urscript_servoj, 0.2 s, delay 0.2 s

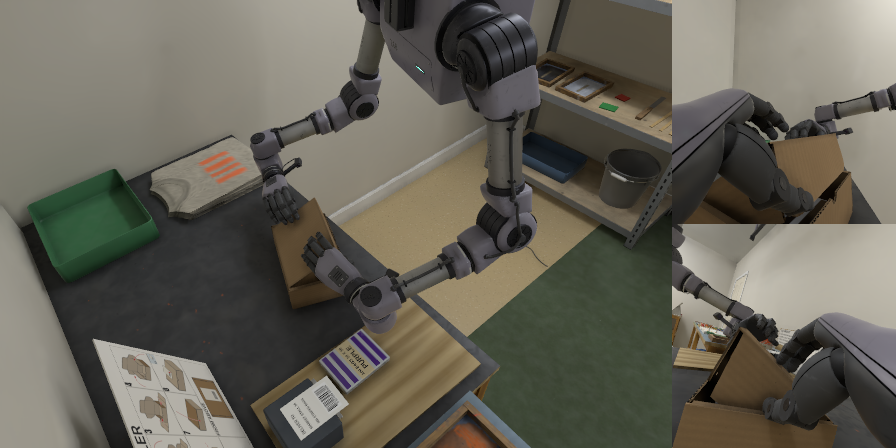R joints 2 11 77 97 -89 -81, 351 -94 108, -18 76 -62, 30 64 71, 43, tips 16 20 124, 23 78 126, 5 77 125, -13 72 122, -33 73 109. L joints -13 13 89 111 -75 -71, 307 79 134, -8 -89 -44, -59 40 -70, 75, tips 17 -2 125, 25 -92 125, 5 -92 125, -15 -92 122, -37 -91 109. Torso joints 612. Base. Camera 503 819 978, -20 -68 -70, -94 33 -6
servoj([0.0347, 0.1883, 1.3461, 1.6911, -1.5617, -1.4070]) # right
rq_move(141) # right
set_thumb([0.016, 0.020, 0.124]) # right
set_index([0.023, 0.078, 0.126]) # right
set_middle([0.005, 0.077, 0.125]) # right
set_ring([-0.013, 0.072, 0.122]) # right
set_little([-0.033, 0.073, 0.109]) # right
servoj([-0.2235, 0.2239, 1.5525, 1.9390, -1.3064, -1.2445]) # left
rq_move(56) # left
set_thumb([0.017, -0.002, 0.125]) # left
set_index([0.025, -0.092, 0.125]) # left
set_middle([0.005, -0.092, 0.125]) # left
set_ring([-0.015, -0.092, 0.122]) # left
set_little([-0.037, -0.091, 0.109]) # left
set_torso([0.612])
set_base([0.000, 0.000, 0.0000])

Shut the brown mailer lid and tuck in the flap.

servoj([0.0319, 0.1849, 1.3338, 1.6920, -1.5625, -1.4200]) # right
rq_move(130) # right
set_thumb([0.015, 0.016, 0.125]) # right
set_index([0.024, 0.077, 0.125]) # right
set_ring([-0.013, 0.074, 0.122]) # right
set_little([-0.034, 0.074, 0.109]) # right
servoj([-0.2075, 0.2191, 1.5333, 1.9340, -1.3108, -1.2510]) # left
rq_move(54) # left
set_thumb([0.013, -0.001, 0.124]) # left
